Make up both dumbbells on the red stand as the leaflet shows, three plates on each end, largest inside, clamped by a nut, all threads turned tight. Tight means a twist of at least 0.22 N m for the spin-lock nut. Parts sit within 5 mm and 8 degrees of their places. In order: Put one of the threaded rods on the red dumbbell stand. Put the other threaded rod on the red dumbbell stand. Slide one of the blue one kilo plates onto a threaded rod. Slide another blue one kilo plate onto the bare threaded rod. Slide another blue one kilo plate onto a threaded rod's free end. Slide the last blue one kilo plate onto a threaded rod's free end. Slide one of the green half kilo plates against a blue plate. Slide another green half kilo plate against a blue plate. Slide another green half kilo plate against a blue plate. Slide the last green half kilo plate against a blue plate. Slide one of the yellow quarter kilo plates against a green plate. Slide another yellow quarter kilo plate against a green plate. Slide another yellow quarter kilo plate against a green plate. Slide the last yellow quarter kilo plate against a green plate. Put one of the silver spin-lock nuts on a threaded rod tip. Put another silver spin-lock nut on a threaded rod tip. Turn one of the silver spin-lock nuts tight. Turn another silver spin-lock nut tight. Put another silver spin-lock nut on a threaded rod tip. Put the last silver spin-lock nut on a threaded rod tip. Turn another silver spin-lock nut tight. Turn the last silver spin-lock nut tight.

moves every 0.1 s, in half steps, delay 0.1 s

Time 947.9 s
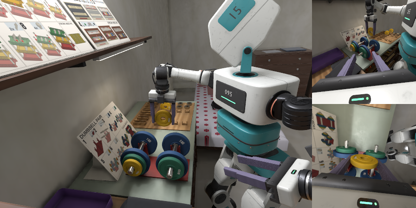C523 R494617454494600502597506476093e504565526 L545603358441530575579500562064e657573324

R496490394498500504500e487480403
R496494394e495480402
R496494396
R496494394498498502500
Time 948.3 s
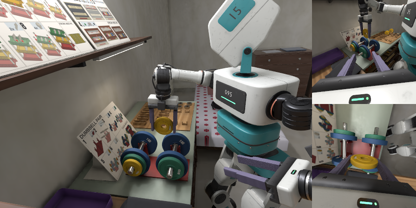C523 R494615431493600503597508476093e501561503 L545603358441530575579500562064e657573324

R496498394
R496508396498500504500
R497530404498500504500
R496554414e523522421
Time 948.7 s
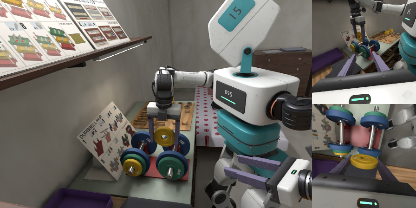C523 R493615407492600503597509476093e504561479 L545603358441530575579500562064e657573324

R496572426e523530433
R495584440
R496596460
R496600478498498502500
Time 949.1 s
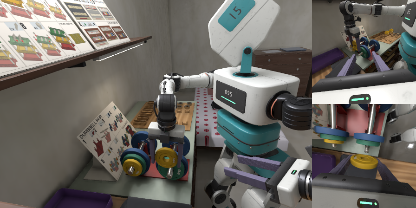C523 R494628392491600503597509476093e509568463 L545603358441530575579500562064e657573324

R497594492
R498582498
R500552500e500524498
R500524502e500506498
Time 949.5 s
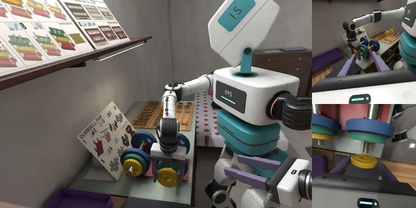C523 R493649387491600502597510477093e510579460 L545603358441530575579500562064e657573324

R500506502
hold
hold
hold
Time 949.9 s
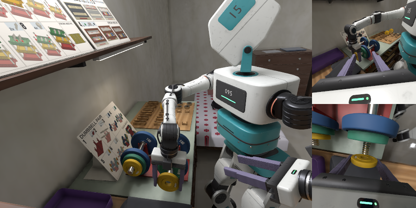C523 R493654387490600502597510477093e510580460 L545603358441530575579500562064e657572324

R501494506
R503490512502500500500
R504490516
R506492515
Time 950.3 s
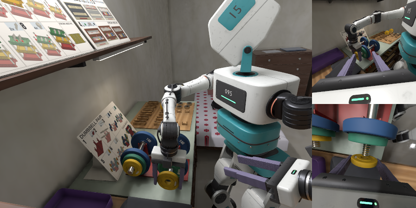C523 R493653389490600502597510477093e509580461 L545603358441530575579500562064e657572324

R504494518
R504496518
R504498518502502500500
R504500514
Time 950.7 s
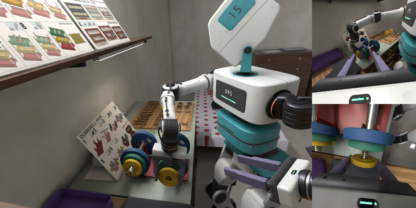C523 R494652393490599503597510477093e507579465 L545603358441530575579500562064e657572324

R503498508
hold
hold
hold
R504498520
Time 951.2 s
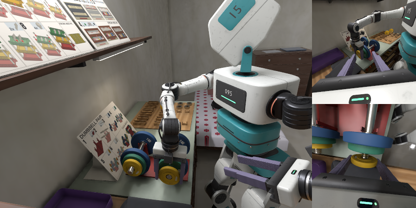C523 R495652394490599503597510476093e507579467 L545603358441530575579500562064e657572324

R510498537
R508498537
R507498525500500500519
R503498512
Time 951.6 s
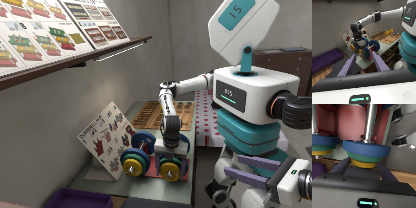C523 R496652400490599503597510476093e504579473 L545603358441530575579500562064e657572324

R503498506
hold
hold
R500502500
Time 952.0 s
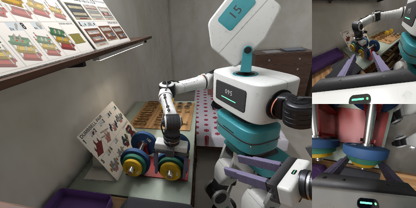C523 R497652402490599503597511476112e503579475 L545603358441530575579500562064e657572324

hold
hold
R502480496e502484496 Le498500500
R501456490e505472489
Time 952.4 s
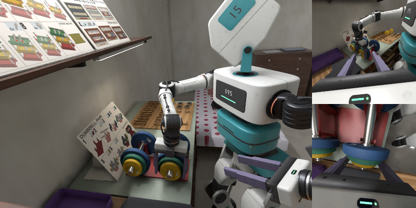C523 R497652402490599503597510476112e503579475 L545603358441530575579500562064e657572324

R503428490e505460493
R504408498
R501406524
R498420553
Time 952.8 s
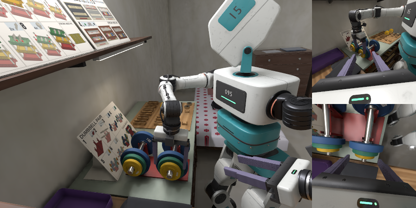C523 R497637400490599503597511476112e504570474 L545602358441530575579500562064e657572324

R497444579
R497466597e484480592
R498482605502500502500e489486600
R498492607e495494599
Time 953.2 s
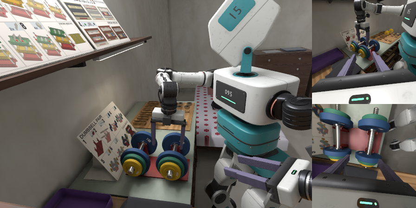C523 R496623419489599503596511476112e501564489 L545603358441530575579500562064e657572324

R498496607
R498496609502500500500
R498496609
R498498609
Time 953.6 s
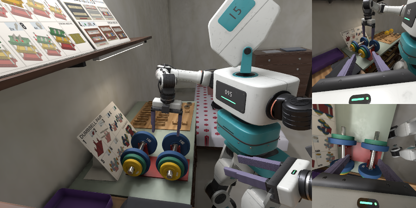C523 R496622443488599503596513476112e501564512 L545603358441530575579500562064e657572324

R500502609502500500500
R502504606502502502500e542506602
R502506606
R502508606
